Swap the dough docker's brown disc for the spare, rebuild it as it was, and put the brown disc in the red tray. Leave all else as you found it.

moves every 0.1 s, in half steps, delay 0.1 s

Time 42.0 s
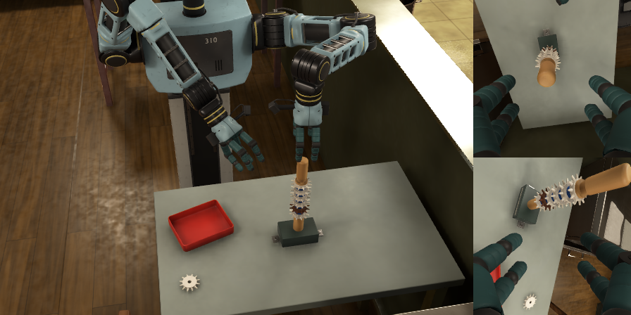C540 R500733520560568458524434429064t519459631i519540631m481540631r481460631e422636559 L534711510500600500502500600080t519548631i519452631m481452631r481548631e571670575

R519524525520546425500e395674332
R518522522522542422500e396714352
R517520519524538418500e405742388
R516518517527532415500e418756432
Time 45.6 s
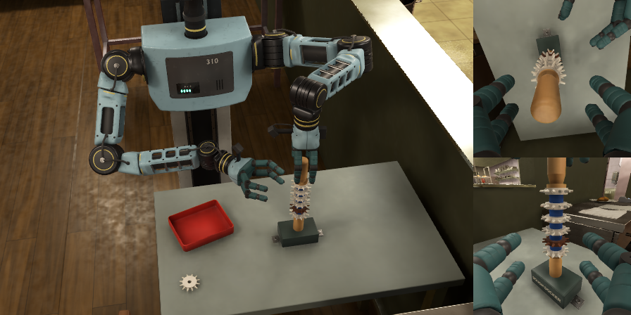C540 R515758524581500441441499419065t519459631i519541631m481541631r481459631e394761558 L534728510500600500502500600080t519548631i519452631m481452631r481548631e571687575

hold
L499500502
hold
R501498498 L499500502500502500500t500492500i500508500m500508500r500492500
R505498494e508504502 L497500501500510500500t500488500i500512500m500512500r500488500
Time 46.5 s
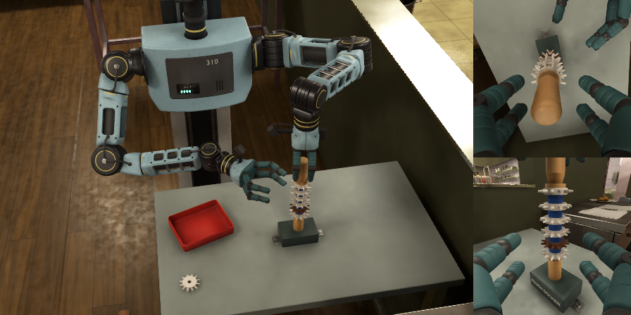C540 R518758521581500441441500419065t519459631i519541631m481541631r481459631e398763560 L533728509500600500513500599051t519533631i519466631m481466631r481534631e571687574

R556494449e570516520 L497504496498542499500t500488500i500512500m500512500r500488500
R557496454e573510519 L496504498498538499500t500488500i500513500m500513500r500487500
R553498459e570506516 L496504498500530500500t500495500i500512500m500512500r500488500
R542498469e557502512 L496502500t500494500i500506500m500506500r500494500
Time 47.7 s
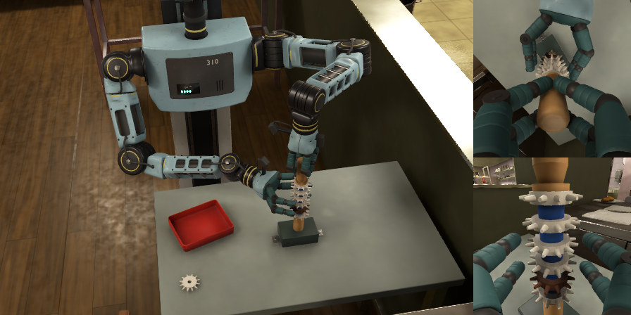C540 R532757509581500442442501419065t519459631i519541631m481541631r481459631e414765564 L533730508500600500541500591000t519508628i519493628m481494628r481507628e571688574

R497498501498502499500 L499498502499498502500r500484492
Re507506512 Li500515492m500515492
L499498502500496500500
R499500502 L499498502500486500500t499491496
L497498501500470500500
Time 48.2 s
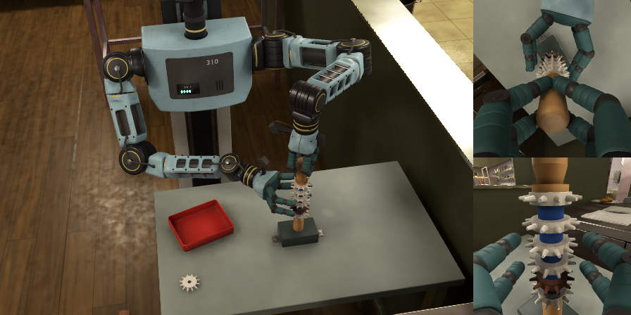C540 R532757509581500441441500419065t519459631i519541631m481541631r481459631e415765565 L533730508500600500539500592000t519507628i519494628m481494628r481507628e571688574

L497496501500436500500t499490495i500517491m500517491r500482490
L497496501500396500500t500491496i500515492m500515492r500484492
L497496501500366500500t500489495i500516491m500517491r500483491
L496496503500348500500t500487494i500518490m500520489r500481489e498488504
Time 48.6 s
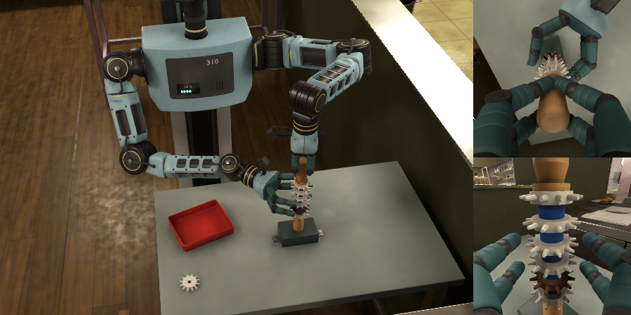C540 R532757509581500441441500419065t519459631i519541631m481541631r481459631e415766565 L533730508500600500493500600000t519507628i519496628m481494628r481506628e571688574

L496496503500344500500t500485492i500521487m500523486r500477486
L496496503500342500500
L496496503498342499500i500522486m500523486
L496496503498340499500e496486503
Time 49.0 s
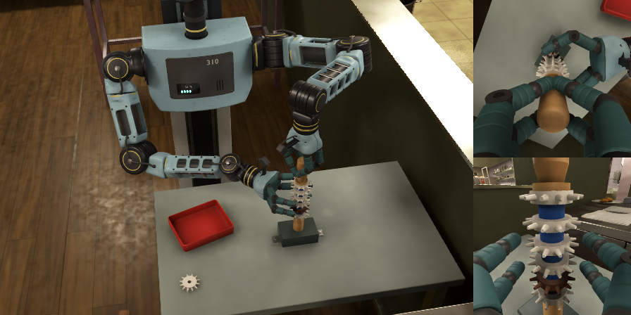C540 R532757509581500441441500419065t519459631i519541631m481541631r481459631e415766565 L533730508500600500419500559000t519506628i519496628m481494628r481505628e570686574

L497496501500340500500
L497496501500340500500
L497496501500342500500e493484501
L496498500500342500500
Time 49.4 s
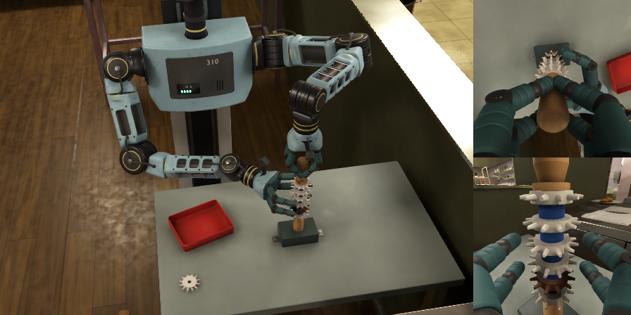C540 R532757509581500441441500419065t519459631i519541631m481541631r481459631e415766565 L533730509500600500403500475000t519506628i519496628m481495628r481505628e570684575

L496498500500342500500
L496498500501340498500
L497496501501340498500e493482501
L498496499501340498500
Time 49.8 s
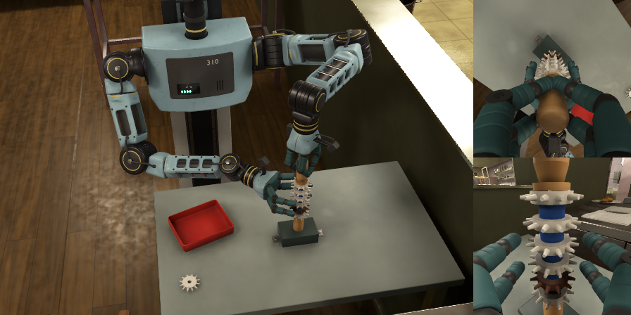C540 R532757509581500441441500419065t519459631i519541631m481541631r481459631e415766565 L533730509500600501458501409000t519506628i519495628m481494628r481505628e569682575

L498496499498342499500
L498496499498342499500
L498498499498342499500e492482503
L498496499500340500500
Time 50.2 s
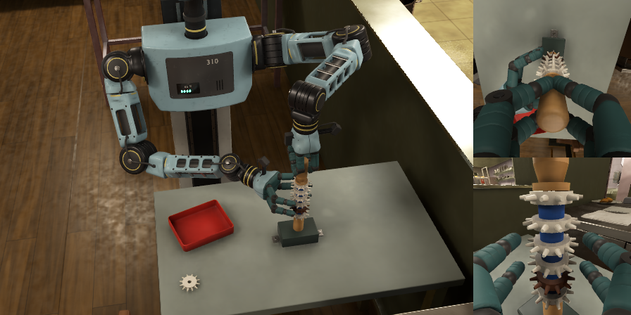C540 R532757509581500441441500419065t519459631i519541631m481541631r481459631e415765565 L533730509500600500543500410000t519506628i519495628m481494628r481505628e569679576

L498496499500340500500
L498496499500340500500
L498496499500342500500e488478503
L500498500500342500500
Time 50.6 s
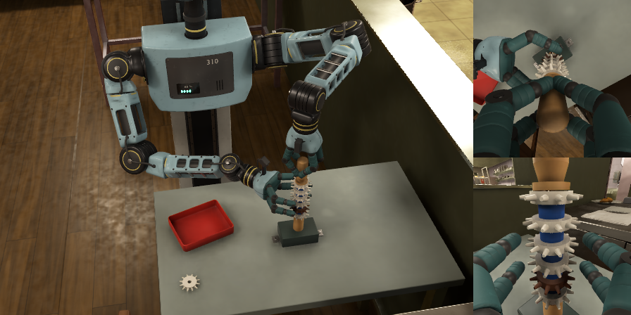C540 R532757509581500441441500419065t519459631i519541631m481541631r481459631e415766565 L533730508500600500597500476000t519506628i519495628m481494628r481505628e567676577

L499496502500342500500
L499496502500342500500
L499498502500376500500
L499496502500422500500
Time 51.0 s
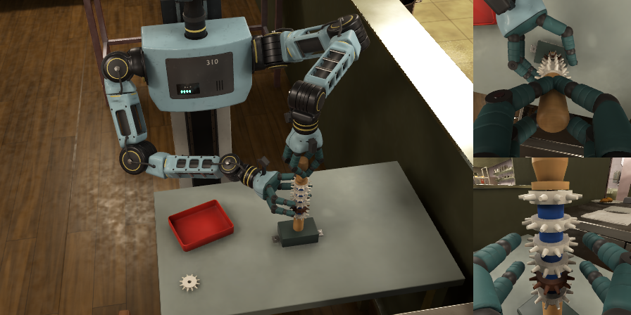C540 R532757509581500441441500419065t519459631i519541631m481541631r481459631e415766565 L533730508500600500582500557000t519506628i519495628m481495628r481505628e566673578

hold
Lt499486493i500521487
Lt499491496i500514492m500515492r500485492
Lt499490495i500516490m500517490r500483490
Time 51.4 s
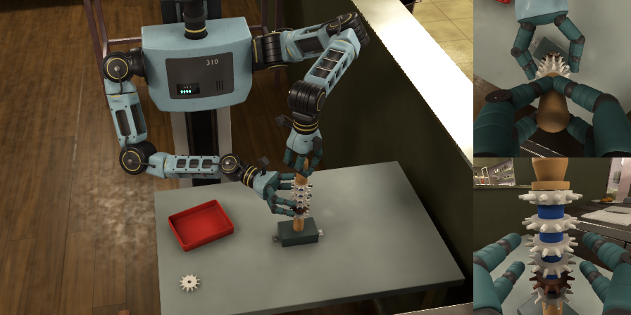C540 R532757509581500441441500419065t519459631i519541631m481541631r481459631e415766565 L533729508500600500573500569000t519507628i519495628m481494628r481506629e566672578

Li500516490
L499498502500504500500t500494498i500510495m500511495r500489495
L497498501500506500500t500502501i500498500m500499500r500501500
L497498501500512500500t500506503i500492503m500493503r500507503
L497498501500530500500t499507502i500491503m500492502r500508502
L497498501500572500500t499507502i500491503m500492502r500508502
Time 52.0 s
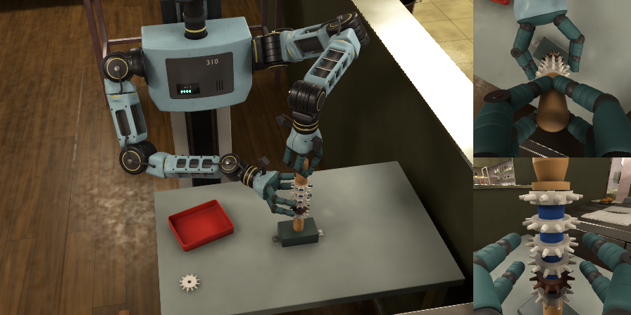C540 R532757509581500441441500419065t519459631i519541631m481541631r481459631e415766565 L533729508500600500576500566001t519510630i519493629m481492629r481508630e566672578

L497500501500614500500t499505501i500492503m500493502r500508502e504512495
L498500504500642500500t500501500i500496501m500498501r500504501
L498498504500654500500t500499500i500500499r500500501
L498498504500656500500m500501500r500498500
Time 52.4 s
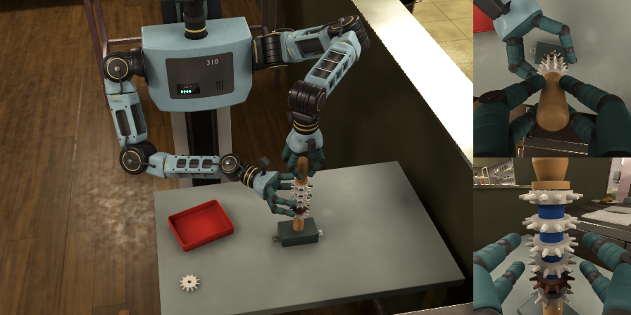C540 R532757509581500441441500419065t519459631i519541631m481541631r481459631e415766565 L533729508499600500599501511015t518515631i519484632m481485631r481516632e567675577

L497498501500658500500i500502500
L497500501500658500500i500501500m500501500
L497498501498658499500e503514493
L496498503498658499500
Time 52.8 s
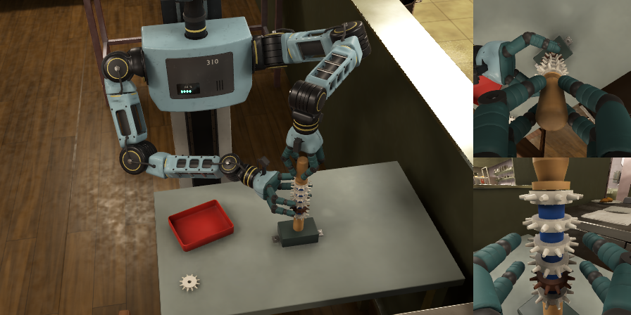C540 R532757509581500441441500419065t519459631i519541631m481541631r481459631e415766565 L533729508499600501572501431012t518514631i519486631m481486631r481514632e568678576

L496498503498658499500
L496500503500658500500
L499498502500658500500
L499500502500658500500e503514495
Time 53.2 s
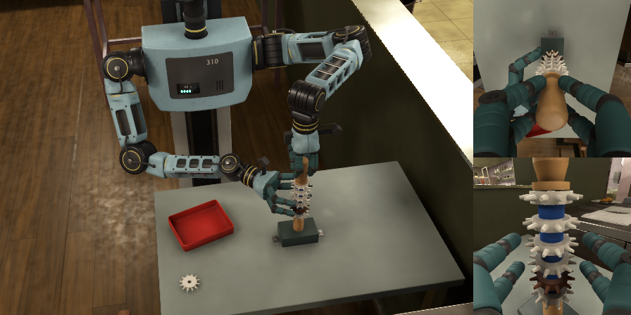C540 R532757509581500441441500419065t519459631i519541631m481541631r481459631e415765565 L533729508500600500493500400012t518514631i519486631m481486631r481514632e569681575

L499498502500658500500
L496498503498658499500
L496498503498658499500
L496498503500658500500e502512496
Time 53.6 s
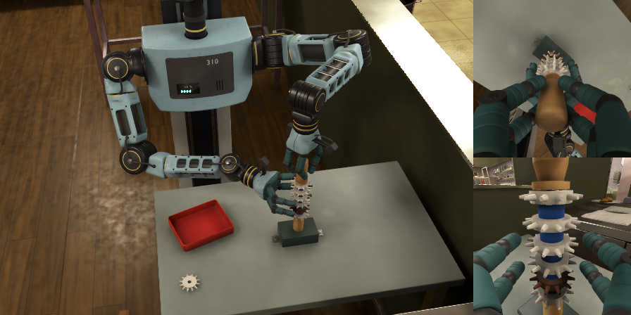C540 R532757509581500441441500419065t519459631i519541631m481541631r481459631e415766565 L533729508500600500419500442012t518514631i519486631m481486631r481514632e570683575

L499500502500658500500
L497500501500658500500
L497500501500658500500
L497498501500658500500e500510496
